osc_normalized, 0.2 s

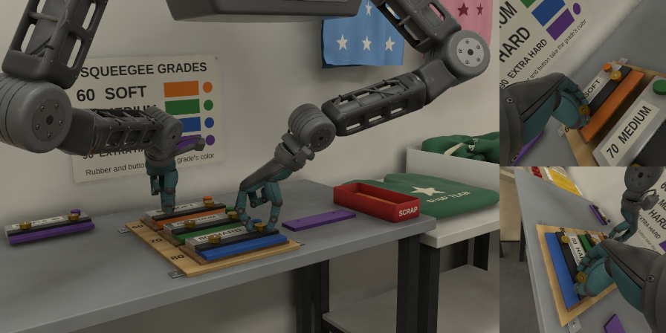R 52 -17 902, 1 -1 -100, 78 63 0, 26, tips 16 26 124, 24 66 126, 6 67 126, -10 43 56. L 288 68 902, 0 1 -100, -92 40 0, 18, tips 14 -30 124, 23 -63 125, 6 -63 125, -10 -43 56. Base. Camera -773 578 1236, 80 -56 -21, -58 -82 -3

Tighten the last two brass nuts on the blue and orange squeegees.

[-0.003, -0.004, 0.002, -0.006, 0.008, 0.569, 0.34, 0.000, 0.000, 0.000, 0.000, 0.000, 0.000, 0.000, 0.000, 0.000, 0.000, -0.014, 0.033, -0.005, -0.005, 0.004, -0.006, 0.003, -0.570, 0.95, 0.000, 0.000, 0.000, 0.000, 0.000, 0.000, 0.000, 0.000, 0.000, 0.000, 0.000, 0.000, 0.000, 0.000, 0.000]
